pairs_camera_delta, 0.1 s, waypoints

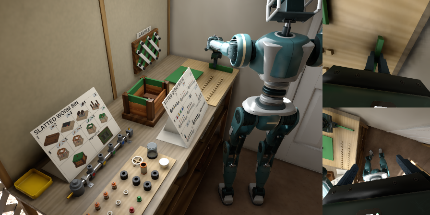R 750 -576 1614, 1 80 59, 100 0 -1, 110. L 443 -346 2048, 1 80 59, 50 -52 69, 11. Base. Camera 1835, -1 -80 -59

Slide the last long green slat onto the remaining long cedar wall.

R: position x=+0 y=+0 z=+0 | L: position x=-1 y=-7 z=-6 rotation rx=+0.1 ry=-0.4 rz=-0.2 grip=-11 | base forward=+0 left=+0 turn_left=+0.0
